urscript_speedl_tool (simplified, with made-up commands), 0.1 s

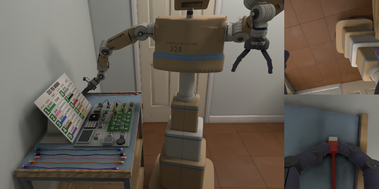R -516 758 1550, -76 64 -9, -11 0 99, 9, tips 0 -10 145, 0 15 146. L 466 356 913, 0 100 0, -96 0 27, 126, tips 0 75 146, 0 -74 147. Base. Camera 772, -2 45 89, 100 5 0

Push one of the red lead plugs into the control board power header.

right: speedl(in_tool([0.085, -0.030, -0.101, 0.00, -0.24, 0.00]), a=5)
right: rq_move(255)
right: set_thumb([0.000, -0.034, 0.029])
right: set_index([0.000, 0.044, 0.049])
left: speedl(in_tool([0.000, 0.000, 0.000, 0.00, 0.00, 0.00]), a=5)
left: rq_move(0)
left: set_thumb([0.000, 0.000, 0.000])
left: set_index([0.000, 0.000, 0.000])
set_base([0.000, 0.000, 0.00])
